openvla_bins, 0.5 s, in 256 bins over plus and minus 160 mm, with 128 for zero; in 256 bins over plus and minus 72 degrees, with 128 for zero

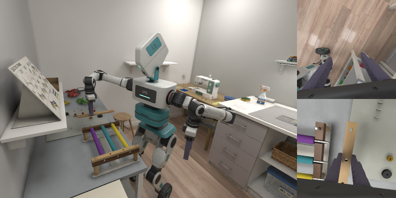R -442 112 1156, -7 93 36, -51 -34 79, 25. L 211 285 808, -7 93 35, -42 29 -86, 80. Base. Camera 709, 7 -93 -35

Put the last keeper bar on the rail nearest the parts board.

156 151 93 128 129 128 30 128 128 128 128 128 128 160 128 128 128
